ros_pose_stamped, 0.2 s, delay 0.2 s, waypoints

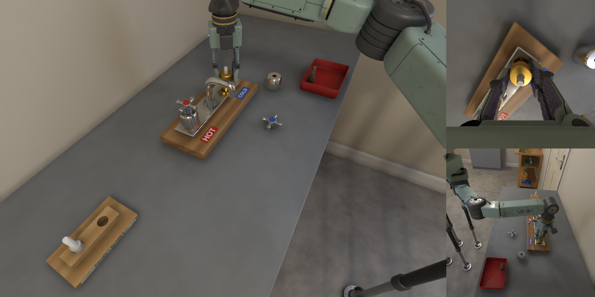R 826 -216 841, 0 0 -100, -74 -67 0, 39. Base. Camera 445 286 1243, 40 -50 -77, -80 -60 -3
pose: {position: {x: 0.8255, y: -0.2161, z: 0.8411}, orientation: {x: -0.915, y: 0.403, z: 0.001, w: 0.001}}
gripper: {position: 0.0390}
base: {forward: 0.0000, left: 0.0000, turn_left: 0.000}

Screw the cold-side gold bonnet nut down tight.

pose: {position: {x: 0.8266, y: -0.2159, z: 0.8411}, orientation: {x: -0.636, y: 0.772, z: 0.000, w: 0.001}}
gripper: {position: 0.0303}
